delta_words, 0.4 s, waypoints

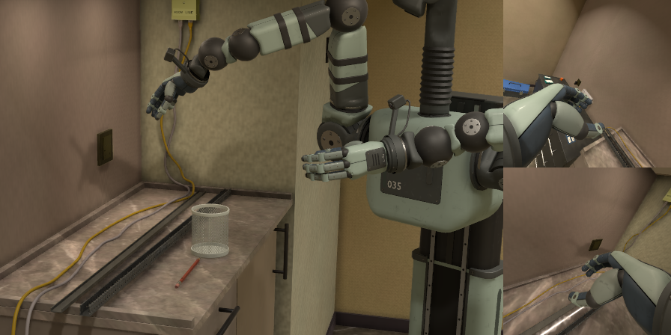R -209 282 1821, -51 85 -16, -35 -4 94, 42, tips 13 12 105, 20 67 106, 5 66 105, -9 34 55. L 114 282 1360, -88 17 45, 45 -4 89, 40, tips 13 -15 104, 18 -67 105, 3 -68 105, -10 -69 102. Camera 609, 0 22 98, 100 -2 0

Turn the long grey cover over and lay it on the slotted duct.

R left 11 down 56 away 9 tipaway 6 ccw 14 tipright 6 close 2t500501500i500499500m500499500r500500501 L left 1 up 5 away 28 tipnear 17 cw 2 tipleft 1 open 4t499504500i500499500m500500500r500500500
